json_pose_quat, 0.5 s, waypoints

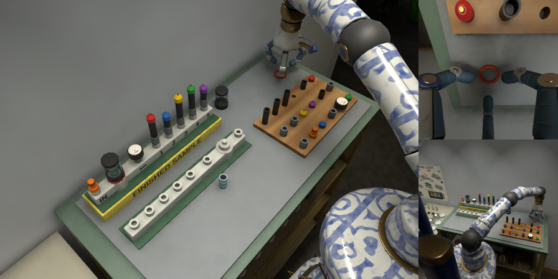R 648 -259 39, 1 0 -100, 41 91 0, 47, tips 0 -32 133, 27 16 132, -27 16 132. Base. Camera 123 523 770, 48 -42 -77, -66 -75 -1
{"arm": {"position": [0.648, -0.259, 0.039], "rotation": [0.003, 0.212, 0.977, 0.001], "gripper": 0.047, "thumb": [0.000, -0.032, 0.133], "index": [0.027, 0.016, 0.132], "middle": [-0.027, 0.016, 0.132]}, "base": [0.000, 0.000, 0.000]}

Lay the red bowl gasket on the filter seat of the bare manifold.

{"arm": {"position": [0.649, -0.257, 0.007], "index": [0.028, 0.016, 0.133], "middle": [-0.028, 0.016, 0.133]}}
